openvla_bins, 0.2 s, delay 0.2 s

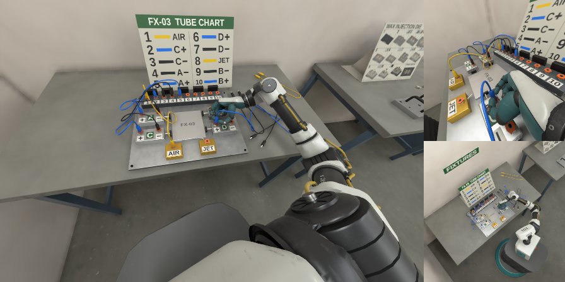R 15 -76 576, -50 84 20, -81 -54 23, 4, tips 21 33 106, 18 58 108, 6 46 62, -10 43 56, -22 42 50. Base. Head -27 48. Camera 486, 7 -54 -84

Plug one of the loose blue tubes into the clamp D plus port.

129 124 122 147 143 122 18 127 129 128 128 128 128 128 127 133 128 127 131 128 126 131 128 128 128 128 128
